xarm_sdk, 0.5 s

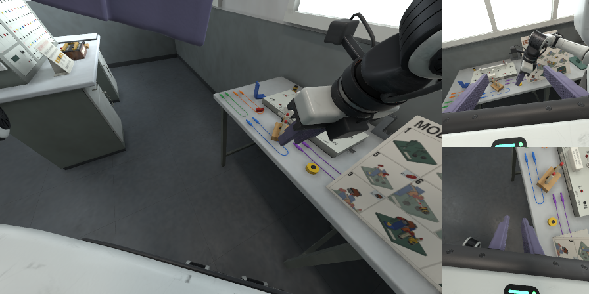R 429 -96 242, 40 14 -91, 34 -94 0, 28. L 301 92 486, 50 -80 -33, -85 -53 -1, 128. Base. Head 12 48. Camera 147 16 495, 65 14 -75, 21 -98 0
right.set_servo_cartesian([428.9, -96.0, 241.6, 179.7, -25.2, 19.9])
right.set_gripper_position(185)
left.set_servo_cartesian([300.9, 92.4, 485.9, -178.5, -71.0, -59.5])
left.set_gripper_position(850)
base.move(0.0, 0.0, 0.0)
head.move(12.3, 48.3)

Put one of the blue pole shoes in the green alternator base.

right.set_servo_cartesian([429.0, -95.6, 241.6, 179.7, -25.2, 19.9])
left.set_servo_cartesian([301.1, 92.8, 485.7, -178.6, -71.0, -59.4])
base.move(148.1, 16.1, 12.7)
